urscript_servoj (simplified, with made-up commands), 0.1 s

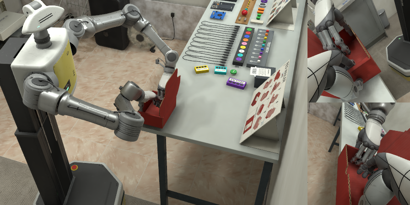R joints 73 22 -102 114 21 -59 84, 464 151 885, 1 2 -100, 66 75 2, 90, tips 10 -5 134, 25 102 136, 6 102 135, -11 102 132. L joints 55 66 -88 82 -47 53 76, 528 287 849, 0 -1 -100, 24 97 -1, 6, tips 21 -59 125, 25 -81 137, 7 -81 138, -12 -80 133. Torso joints 789. Base. Camera 742 -1289 2240, -13 73 -67, 99 13 -4
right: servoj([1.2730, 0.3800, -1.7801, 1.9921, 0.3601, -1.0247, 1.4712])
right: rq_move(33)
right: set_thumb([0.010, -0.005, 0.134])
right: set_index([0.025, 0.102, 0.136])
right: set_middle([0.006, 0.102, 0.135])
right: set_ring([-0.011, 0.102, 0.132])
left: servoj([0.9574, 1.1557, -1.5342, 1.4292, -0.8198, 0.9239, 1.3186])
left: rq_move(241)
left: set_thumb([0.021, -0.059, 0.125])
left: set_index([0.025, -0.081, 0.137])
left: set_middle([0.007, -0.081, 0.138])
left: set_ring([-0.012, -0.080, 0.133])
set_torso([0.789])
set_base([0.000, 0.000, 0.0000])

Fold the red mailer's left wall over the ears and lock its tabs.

right: servoj([1.3075, 0.3607, -1.7290, 2.0249, 0.4494, -1.1569, 1.5411])
right: rq_move(1)
right: set_thumb([0.008, -0.023, 0.128])
right: set_index([0.024, 0.110, 0.136])
right: set_middle([0.006, 0.113, 0.135])
right: set_ring([-0.011, 0.113, 0.132])
left: servoj([0.9572, 1.1550, -1.5391, 1.4232, -0.8255, 0.9170, 1.3268])
left: rq_move(255)
left: set_thumb([0.024, -0.075, 0.115])
left: set_index([0.025, -0.075, 0.137])
left: set_middle([0.006, -0.073, 0.136])
left: set_ring([-0.012, -0.072, 0.132])
